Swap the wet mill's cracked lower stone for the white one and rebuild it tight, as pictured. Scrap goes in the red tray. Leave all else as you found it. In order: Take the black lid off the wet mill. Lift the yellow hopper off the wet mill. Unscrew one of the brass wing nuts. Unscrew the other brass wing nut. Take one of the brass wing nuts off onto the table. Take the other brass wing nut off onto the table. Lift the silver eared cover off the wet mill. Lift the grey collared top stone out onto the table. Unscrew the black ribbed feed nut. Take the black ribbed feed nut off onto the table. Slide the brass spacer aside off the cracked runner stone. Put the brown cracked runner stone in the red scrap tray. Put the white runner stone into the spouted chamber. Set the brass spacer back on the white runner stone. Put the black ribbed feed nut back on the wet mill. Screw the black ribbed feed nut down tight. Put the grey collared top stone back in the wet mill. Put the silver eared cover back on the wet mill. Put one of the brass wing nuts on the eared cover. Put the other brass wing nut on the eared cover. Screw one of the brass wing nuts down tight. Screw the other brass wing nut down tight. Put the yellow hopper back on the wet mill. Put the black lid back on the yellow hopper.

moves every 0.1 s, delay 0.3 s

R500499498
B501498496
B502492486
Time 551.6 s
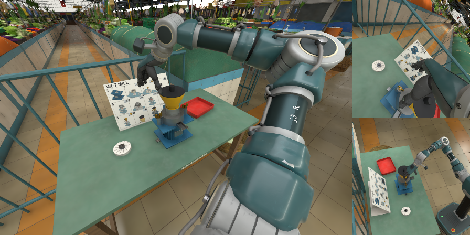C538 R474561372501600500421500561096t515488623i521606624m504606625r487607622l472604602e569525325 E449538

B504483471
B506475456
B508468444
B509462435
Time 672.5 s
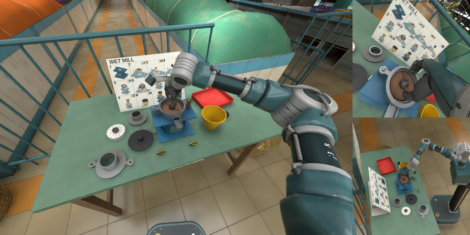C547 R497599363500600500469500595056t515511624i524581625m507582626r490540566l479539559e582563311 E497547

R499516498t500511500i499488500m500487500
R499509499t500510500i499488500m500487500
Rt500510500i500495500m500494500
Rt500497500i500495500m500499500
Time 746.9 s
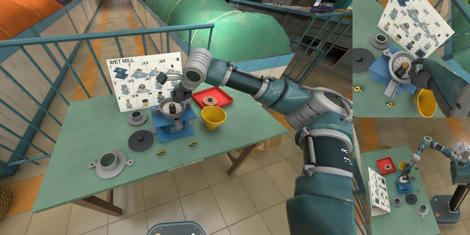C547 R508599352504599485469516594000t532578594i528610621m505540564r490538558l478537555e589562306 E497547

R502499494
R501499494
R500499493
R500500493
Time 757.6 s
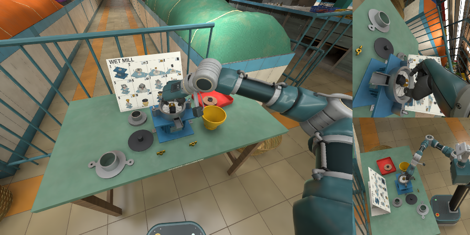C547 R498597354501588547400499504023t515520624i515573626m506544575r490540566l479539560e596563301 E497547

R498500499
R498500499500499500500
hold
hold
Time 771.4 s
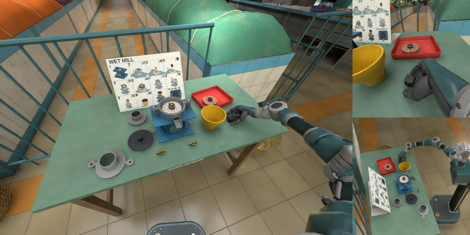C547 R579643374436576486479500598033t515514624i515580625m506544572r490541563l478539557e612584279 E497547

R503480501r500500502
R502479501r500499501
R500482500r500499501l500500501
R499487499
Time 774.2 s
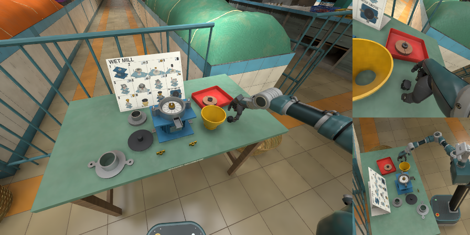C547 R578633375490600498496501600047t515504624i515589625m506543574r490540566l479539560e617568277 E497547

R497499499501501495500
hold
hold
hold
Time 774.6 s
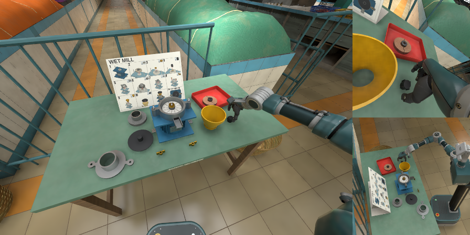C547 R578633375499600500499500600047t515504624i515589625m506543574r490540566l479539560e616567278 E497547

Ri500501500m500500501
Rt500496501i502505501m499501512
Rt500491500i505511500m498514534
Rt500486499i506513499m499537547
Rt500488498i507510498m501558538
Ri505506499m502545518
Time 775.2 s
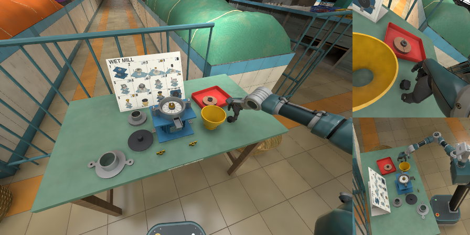C547 R578633375500600500499500600055t515500625i517595626m505544588r490540566l479539560e616567278 E497547

Rm502527502
Rm500512499
Rm500507500
hold
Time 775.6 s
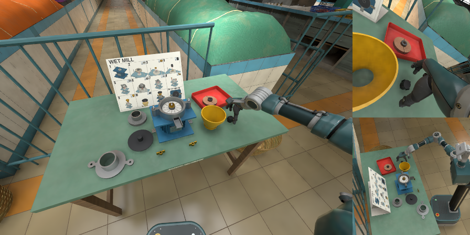C547 R578633375500600500499500600096t515489623i524605624m506598626r490540566l479539560e616567278 E497547

hold
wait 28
R500501498500497500500t500510502i500496501m500495500
R500504498500495500500t500516502i500490501m500490500
R501508498500492500500t500516501i500488501m500488500
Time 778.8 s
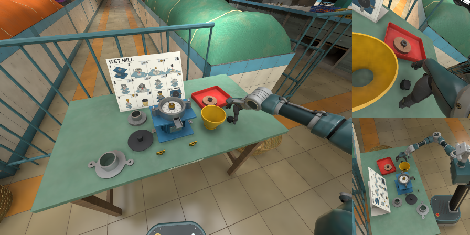C547 R578633375500600500499500600096t515488623i524606624m506606625r490540566l479539560e616567278 E497547

R500510498500491500500t500512500i500488500m500488500
R500510498500492500500t500510500i500489500m500488500
R500509498501495500500t500513500i500489500m500488500
R500509498501497500500t500509500i500489500m500488500
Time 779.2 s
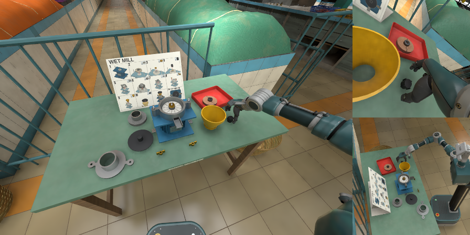C547 R578637374500600500489500599073t515505624i524593626m506594625r490540566l479539560e616568278 E497547

R499509498t500505500i500489500m500488500
R498505499t500502500i500495500m500495500
Rt500502500i500495500m500495500
Rt500503500
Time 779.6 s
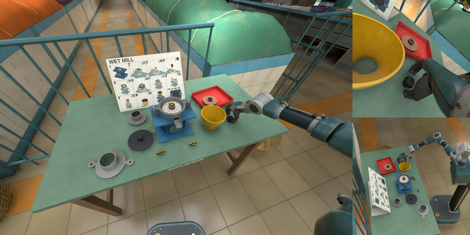C547 R578641374500600500484500599046t515516625i524577626m506577626r490540566l479539560e616570278 E497547

Rt500507499i499494499m500495499r500500499l500500499
Rt500502500i500496500m500497500r500501500l501500500
Rt500506500i500492500m500493500r500501500
Rt500509500i500489500m500489500r500500501
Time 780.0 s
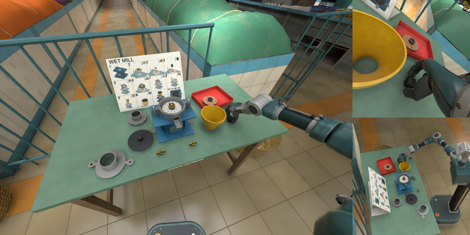C547 R578641374500600500484500599040t515519624i524573626m506574625r490540566l479539560e616570278 E497547

Rt500511500i500492500m500489500
Rt500510500i500494500m500495500
Rt500504499i500497499m500499499r500500499
Rt501510497i499494498m500496498r500500497l500500498
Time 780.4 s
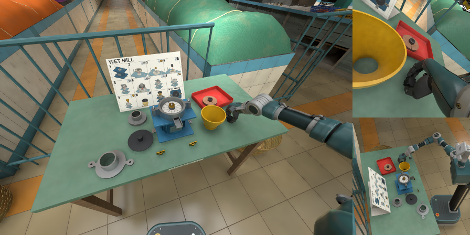C547 R578641374500600500484500599024t515526625i524565626m506565626r490540566l479539560e616570278 E497547

Rt502515495i498491497m500493496l500500497
Rt502516495r500500497
Rt502517495i499490497m499491497r500500497l501500497
R499499499r500500497
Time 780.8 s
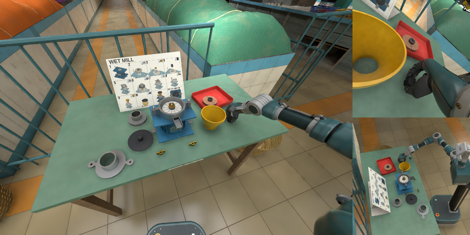C547 R578641374500600500484500599023t515527625i524564626m507565625r490540564l479539558e616570278 E497547

Rr500500497l501501498
Rr500500497l500500498
R499497499
R499488499r500501497l500500498
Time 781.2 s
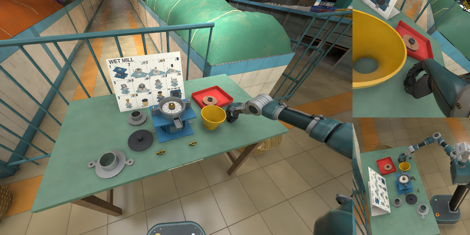C547 R578641374500600500484500599022t515527624i524563626m506564625r490540561l480539555e616570278 E497547

R498476499
R493461499
R486451498500499500500r499501499l500501499e501485501
R477448497
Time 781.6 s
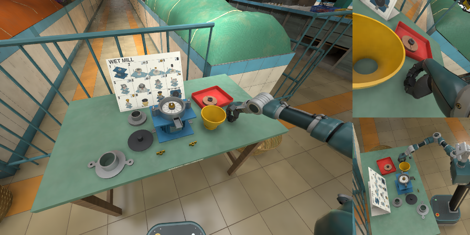C547 R578637374500600500484500599022t515527624i524563626m506564625r490541558l479540553e616569277 E497547

R470450496499498500500
R463455494499497500500t501512497i498493498m500494498r500501499l500501499
R458459494t501513497
R453465494500498499500t501512497r500501499l500501499
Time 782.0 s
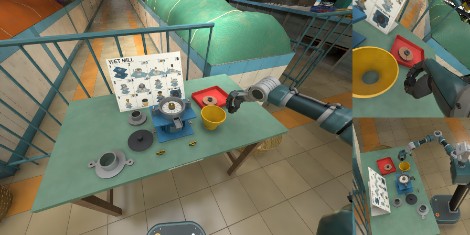C547 R570617373500600500482500598021t515527624i524563625m506564625r490541557l479541552e616563278 E497547

R450470493500497499500t501514497r500501499
R447474493500497500500t501512497e483488523
R446478492500497500500e481488524
R445481492500497500500e478488525
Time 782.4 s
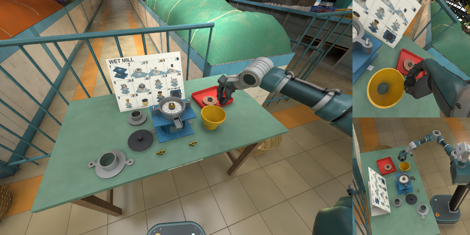C547 R552602370500600500479500598022t515527624i523563625m506564625r490542556l478542551e612559285 E497547

R444484492500497500500
R443487492500497500500
R443491492500497501500
R444495492500497501500
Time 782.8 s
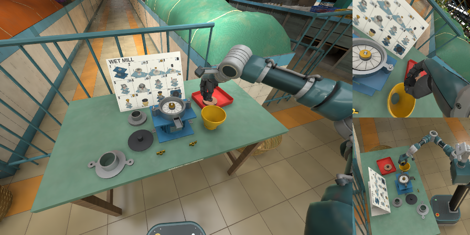C547 R527593367500600500474500597022t515527624i523563625m506564625r490543556l478542551e603553295 E497547

R447499492500497500500e467496524
R454503493500497500500e470497520
R464507494e477498514
R478509496e484502509
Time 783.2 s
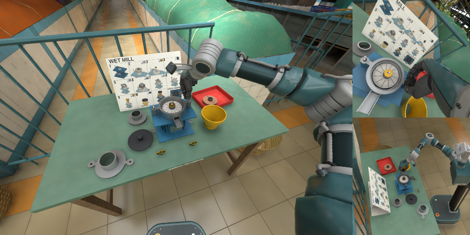C547 R507592364500600500471500596022t515527624i523563625m506564625r490543556l478542551e589552306 E497547

R488507498
R495505498
hold
hold
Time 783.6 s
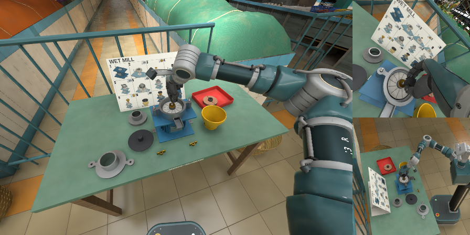C547 R497595363500600500469500595022t515527624i523563625m506564625r490543556l478542551e582552310 E497547

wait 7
R497500499
R495501499501500501500
R496503499
R498505499
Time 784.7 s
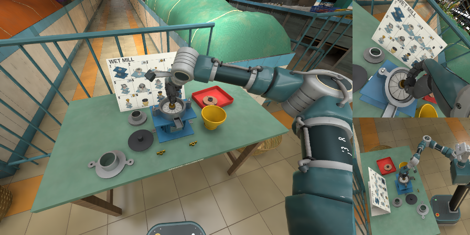C547 R496596363500600500469500595022t515527624i523563625m506564625r490543556l478542551e582552310 E497547

R500506499t500512497i500494499
R499505499
R499505499
R499504499
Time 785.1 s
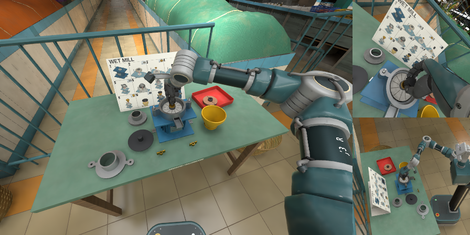C547 R496598363499600501469499595022t515527624i524563626m506564625r490543556l478542551e582554310 E497547

hold
Rt501515497i498494498
Rt501516496i498493498m500493497
Rt501518495i498492497
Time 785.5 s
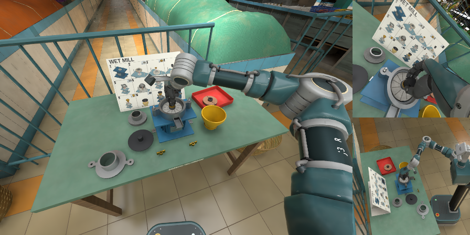C547 R496599363499600501469499595023t515525625i524563626m506564626r490543556l478542551e582555310 E497547

Rt501510498i500496499m500496499
R499500499t500501500i501500500m500499500
Rt500499500i501501500m500501500
R499499499t500498500i500502500m500502500
R499498499t500498500i500502500m500503500
R499497499t500498500i500503500m500503500
R499494499t500493500i500510500m500508500r500499502l500499501
R499488499t500489500i499514500m500513500r500498506l501498505
R499483499t500488500i499515500m500514500r500499504l500499504
R500480499500500499500t500494500r500498504l500499503
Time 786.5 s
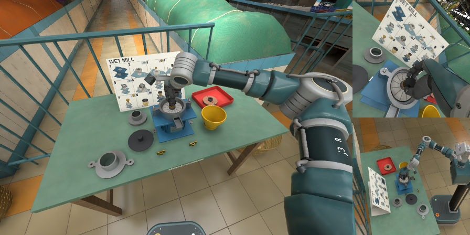C547 R496598363499600501469499595035t515520625i524570626m506570625r490542557l478541551e582554310 E497547

R500484499r500499505l501498503
R501492499499500499500l501498503
R501500499r500501503
Rr500500502l500500502
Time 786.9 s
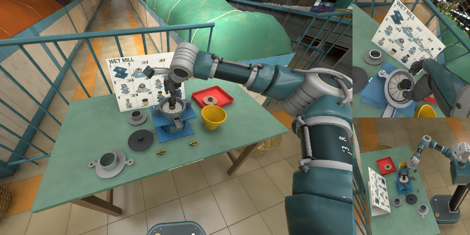C547 R496591363499600501469499595055t515512625i523582626m506582625r490540562l478539555e582551310 E497547

hold
Rr500500501
Rl500501501
Rt504502500i500503500
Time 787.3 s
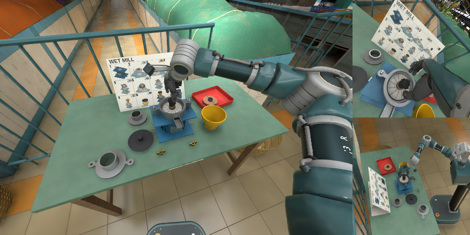C547 R497591363500600500469500595055t515512625i523582626m506582625r490540566l479538559e582551310 E497547

Rt526513499i501514498m500510501r500500502l500501501
Rt549538488i502539489m500529501r498507531l500499511
Rt551559471i503550479m499550492r494546554l493519539
Rt526571456i502544475m498555480r490590538l482561540
Rt492562457i501523483r491594505l478581514
Rt483537474i500510490m499519487r499563479l484563490
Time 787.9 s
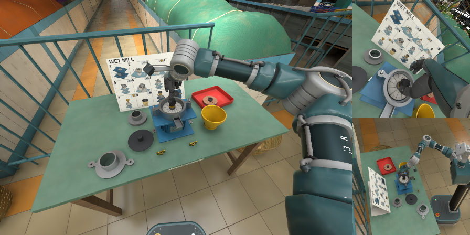C547 R497591363500600500469500595057t552532621i525608621m507601627r491540583l479538566e582551310 E497547

R499499499t489515489i500501499m499507494r502515491l497525487
Rt498498503i501493507m500484511r502496503l501507494
Rt495488513i502486513m500431518r504451519l503484510
Rt485482518i502475518m501396486r507409493l511441510
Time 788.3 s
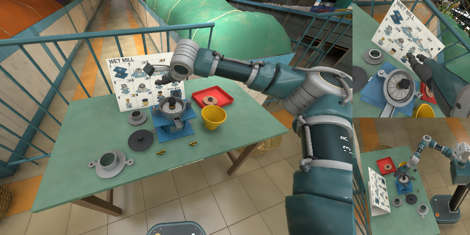C547 R497591363500600500469500595028t559602575i526641599m505648607r481639603l458616591e582551310 E497547

Rt477481516i502481513m501414448r507410456l518420479
Rt480486510i501487507m501458441r501448441l515439455
Rt488493504i500491504r499488459l509477457
Rt496497500r501500484l503498482
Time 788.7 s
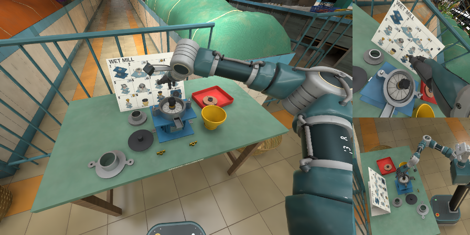C547 R497591363500600500469500595000t544586592i529619617m505547599r490550603l468561600e582551310 E497547

Rt499498499m500500497r501500494l501501493
R499501494498500499500t500498499l501500497
R498502484494500498500t500499499l500501498
R498503476491500497500l500500499
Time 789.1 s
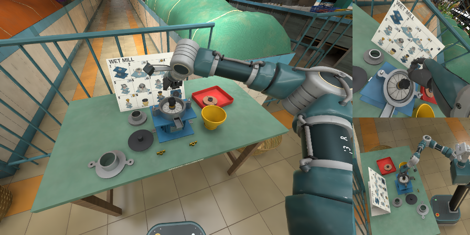C547 R497591363500600500469500595000t533580595i529611621m505540565r489538561l478537558e582551310 E497547

R497503472490500497500e497496501
R499507478492500497500e500498500
R503513490495500498500e503503499
R507514501
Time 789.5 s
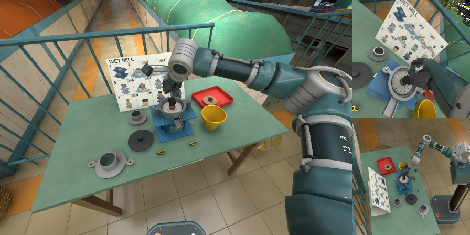C547 R496592354503599489469511595000t533578594i529610621m505541564r490538559l478537555e581550310 E497547

R510508505
R511502503
R513499499
R514499497
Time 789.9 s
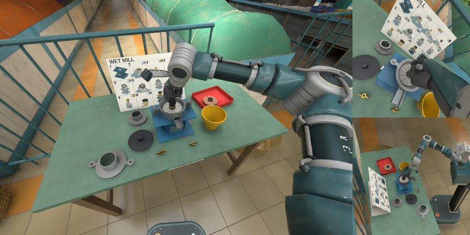C547 R499597353505599485470516594000t533578594i529610621m505541564r490538559l478537554e582551310 E497547

R516499497
R516500495
R514500491
R510500486
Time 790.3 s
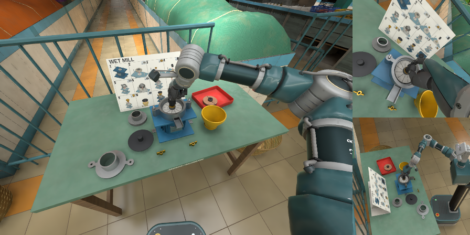C547 R504597353505599485469516594000t533578594i530612620m505541564r490538559l478537554e587552307 E497547

R505500483
R498500482i499494502
R491500483i500494503
R485499487i501494503
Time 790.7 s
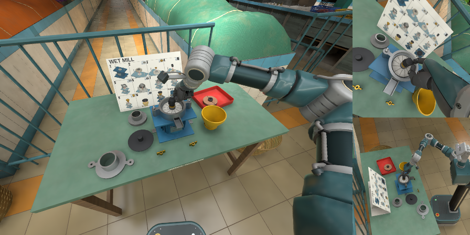C547 R509597350505599485470516594000t533578594i528614619m505541564r490538559l478537554e592553304 E497547

R481499493i502495502e490496507
R481500500i503497501
R484500507i503498501
R488500512i504500500
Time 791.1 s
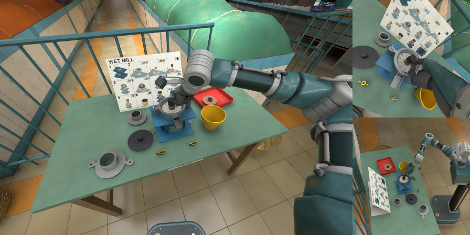C547 R506597344505599485470516594000t533578594i526608622m505541564r490538559l478537554e590552305 E497547

R494500515i502501500
R501500516i501503499
R508500515i500505498
R514500511i500507497
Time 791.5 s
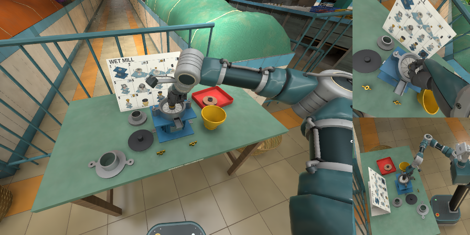C547 R501597348505599485470516594000t533578594i529601625m505541564r490538559l478537554e585552309 E497547

R519500506i497507497
R520500499i495506498
R517499491i493502500
R511499484i495498501
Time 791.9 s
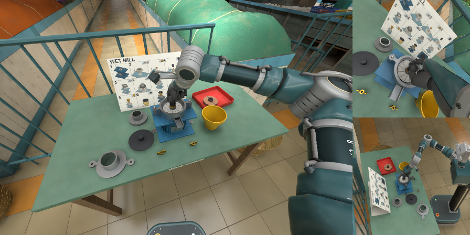C547 R505598353505599485468516593000t533578594i536611620m505541564r490538559l478537554e588553307 E497547

R504499481i495495502
R497500482i496494503e504497497
R490500485i498494503
R485500490i500494503
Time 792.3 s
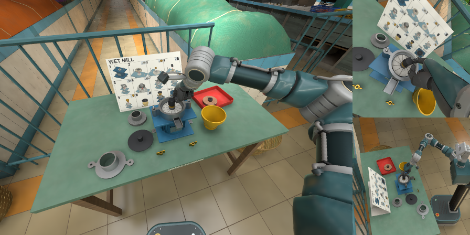C547 R510597348505599485470516594000t533578594i528616618m505541564r490538559l478537554e592553304 E497547

R481500495i503495502
R481500501i505498501
R484500508
R490500514
